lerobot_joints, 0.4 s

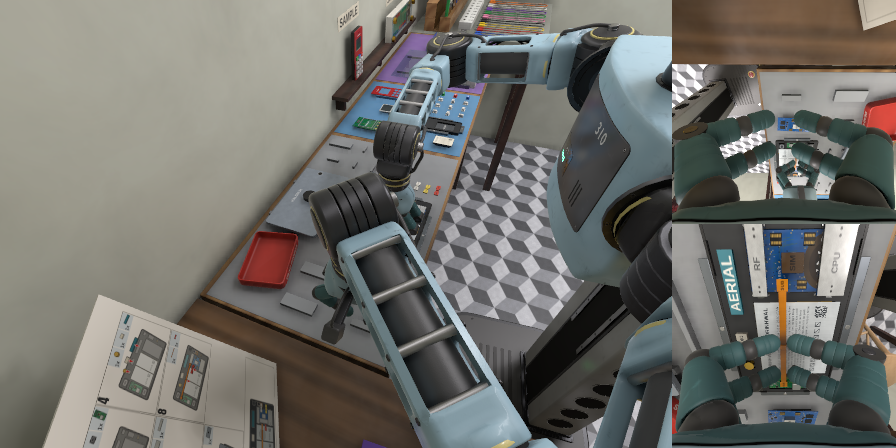R joints 81 22 -92 107 -100 87 91, 388 -13 17, 0 0 -100, -99 12 0, 5, tips 19 -11 109, 19 11 109, -19 11 109, -19 -11 109. L joints 86 74 -77 125 -80 93 45, 380 247 131, -2 -14 -99, 99 -12 0, 16, tips 19 16 109, 19 -16 109, -19 -16 109, -19 15 109. Torso joints 618. Base. Camera 318 499 586, 24 -64 -73, -95 -30 -5
{"right_j1.pos": 80.5, "right_j2.pos": 22.3, "right_j3.pos": -92.3, "right_j4.pos": 106.6, "right_j5.pos": -100.0, "right_j6.pos": 86.8, "right_j7.pos": 91.5, "right_grip.pos": 5, "right_thumb_x.pos": 18.6, "right_thumb_y.pos": -10.7, "right_thumb_z.pos": 108.9, "right_index_x.pos": 18.6, "right_index_y.pos": 10.6, "right_index_z.pos": 108.9, "right_middle_x.pos": -18.6, "right_middle_y.pos": 11.0, "right_middle_z.pos": 109.2, "right_ring_x.pos": -18.6, "right_ring_y.pos": -11.0, "right_ring_z.pos": 109.0, "left_j1.pos": 86.2, "left_j2.pos": 74.3, "left_j3.pos": -76.8, "left_j4.pos": 125.3, "left_j5.pos": -79.7, "left_j6.pos": 92.9, "left_j7.pos": 44.7, "left_grip.pos": 14, "left_thumb_x.pos": 18.6, "left_thumb_y.pos": 16.1, "left_thumb_z.pos": 109.4, "left_index_x.pos": 18.6, "left_index_y.pos": -15.6, "left_index_z.pos": 109.2, "left_middle_x.pos": -18.6, "left_middle_y.pos": -15.6, "left_middle_z.pos": 109.2, "left_ring_x.pos": -18.6, "left_ring_y.pos": 15.5, "left_ring_z.pos": 109.1, "t1.pos": 617.7, "forward.pos": 0.0, "left.pos": 0.0, "turn_left.pos": 0.0}

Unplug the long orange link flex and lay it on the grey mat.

{"right_j1.pos": 79.0, "right_j2.pos": 22.0, "right_j3.pos": -93.6, "right_j4.pos": 105.6, "right_j5.pos": -101.8, "right_j6.pos": 85.2, "right_j7.pos": 91.2, "right_grip.pos": 5, "right_thumb_x.pos": 18.6, "right_thumb_y.pos": -10.7, "right_thumb_z.pos": 108.8, "right_index_x.pos": 18.6, "right_index_y.pos": 10.6, "right_index_z.pos": 109.1, "right_middle_x.pos": -18.6, "right_middle_y.pos": 11.3, "right_middle_z.pos": 109.5, "right_ring_x.pos": -18.6, "right_ring_y.pos": -11.1, "right_ring_z.pos": 109.5, "left_j1.pos": 86.2, "left_j2.pos": 74.3, "left_j3.pos": -76.8, "left_j4.pos": 125.3, "left_j5.pos": -79.7, "left_j6.pos": 92.9, "left_j7.pos": 44.7, "left_grip.pos": 14, "left_thumb_x.pos": 18.6, "left_thumb_y.pos": 16.2, "left_thumb_z.pos": 109.5, "left_index_x.pos": 18.6, "left_index_y.pos": -15.9, "left_index_z.pos": 109.3, "left_middle_x.pos": -18.6, "left_middle_y.pos": -15.9, "left_middle_z.pos": 109.3, "left_ring_x.pos": -18.6, "left_ring_y.pos": 15.7, "left_ring_z.pos": 109.3, "t1.pos": 617.7, "forward.pos": -0.2, "left.pos": -0.2, "turn_left.pos": 0.0}
